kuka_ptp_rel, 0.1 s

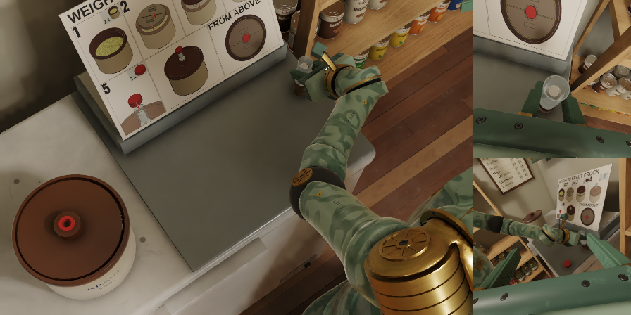R joints -12 27 19 122 -105 89 -76, 349 -225 1178, 39 90 -21, 88 -43 -19, 110. L joints 41 -2 -74 59 9 -74 -75, 548 -9 944, 75 8 -66, 11 -99 1, 31. Torso joints 520. Base. Camera -6 522 2133, 34 -23 -91, -52 -85 2

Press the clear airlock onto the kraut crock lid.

L: PTP_REL {A1 -0.27, A2 3.40, A3 1.07, A4 5.01, A5 1.43, A6 -1.72, A7 -1.16}
L: GRIP(0.3)
